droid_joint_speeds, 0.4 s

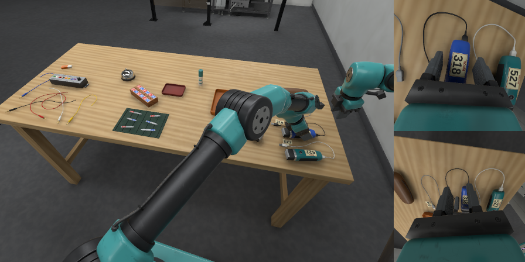R joints 11 51 60 151 -58 69, 784 -353 147, 15 -12 -98, -92 -37 -9, 30. L joints -29 78 52 24 33 113, 749 -260 38, 18 -64 -74, -97 -25 -1, 64. Camera 45 23 718, 63 19 -76, 29 -96 0

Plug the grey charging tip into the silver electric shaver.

[-0.06, 0.10, -0.09, -0.01, -0.02, 0.06, 0.68, 0.11, -0.35, 0.50, 1.00, -0.47, -0.34, 0.32]
